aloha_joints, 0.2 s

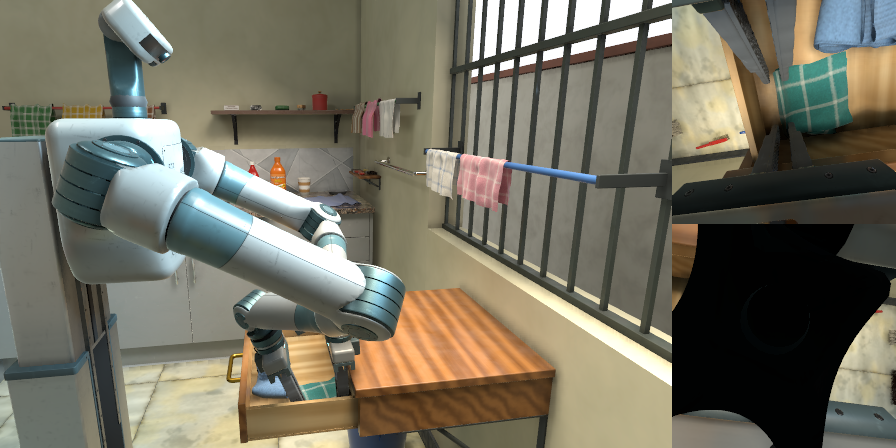R joints 67 11 -128 126 29 -88 133, 363 -35 743, 36 1 -93, 0 -100 -1, 17. L joints 64 11 -105 100 57 -77 -83, 462 -35 740, 6 0 -100, 0 100 0, 17. Torso joints 773. Base. Camera 307 -906 1372, 16 96 -23, 99 -16 -1
[1.119, 0.190, -1.832, 1.747, 0.998, -1.345, -1.454, 0.13, 1.162, 0.188, -2.232, 2.198, 0.500, -1.533, 2.313, 0.13, 0.773, 0.000, 0.000, 0.000]

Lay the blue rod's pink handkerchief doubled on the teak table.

[1.131, 0.192, -1.825, 1.768, 1.008, -1.360, -1.444, 0.13, 1.176, 0.186, -2.227, 2.222, 0.514, -1.548, 2.323, 0.13, 0.772, 0.000, 0.000, 0.000]
